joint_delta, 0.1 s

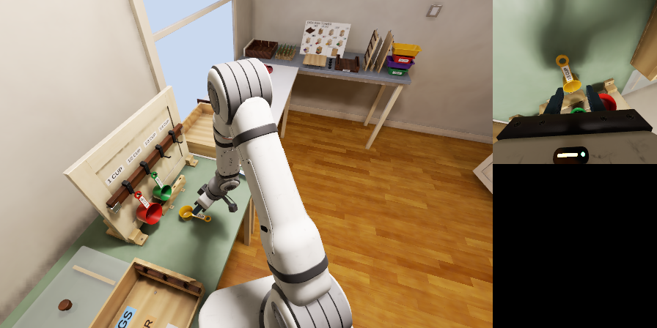R joints -11 41 126 99 29 -130, 495 195 110, 16 52 -84, -74 62 25, 44. Torso joints 606. Base. Camera 2 131 838, 67 -17 -72, -24 -97 0

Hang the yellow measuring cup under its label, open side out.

R479494531677462264500 B500500500
